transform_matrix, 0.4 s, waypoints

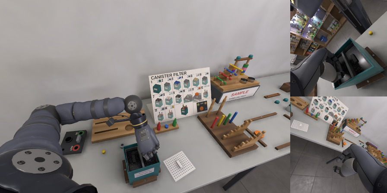R 385 -370 292, 0 0 -100, 85 52 0, 5, tips 15 32 125, 15 61 126, 7 44 74, -10 40 66, -21 39 60. L 347 179 118, 17 -14 -98, 64 76 0, 14, tips 15 -26 125, 15 -67 126, 6 -44 66, -10 -42 59, -21 -41 53. Base. Head 33 39. Camera 122 47 631, 66 43 -62, 54 -84 0
right matrix: -0.520 0.854 0.004 0.385 0.854 0.520 0.000 -0.370 -0.002 0.003 -1.000 0.292; gripper: 0.005; thumb: 0.015 0.032 0.125; index: 0.015 0.061 0.126; middle: 0.007 0.044 0.074; ring: -0.010 0.040 0.066; little: -0.021 0.039 0.060
left matrix: -0.745 0.645 0.170 0.347 0.629 0.765 -0.140 0.179 -0.221 0.003 -0.975 0.118; gripper: 0.014; thumb: 0.015 -0.026 0.125; index: 0.015 -0.067 0.126; middle: 0.006 -0.044 0.066; ring: -0.010 -0.042 0.059; little: -0.021 -0.041 0.053
base: 0.000 0.000 0.000
head: 0.576 0.674

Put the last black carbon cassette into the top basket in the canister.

right matrix: -0.520 0.854 0.004 0.385 0.854 0.520 0.001 -0.370 -0.001 0.003 -1.000 0.292; thumb: 0.015 0.033 0.125; middle: 0.007 0.043 0.074
left matrix: -0.745 0.644 0.172 0.347 0.629 0.765 -0.140 0.179 -0.222 0.003 -0.975 0.112; gripper: 0.017; thumb: 0.015 -0.023 0.125; index: 0.015 -0.068 0.126
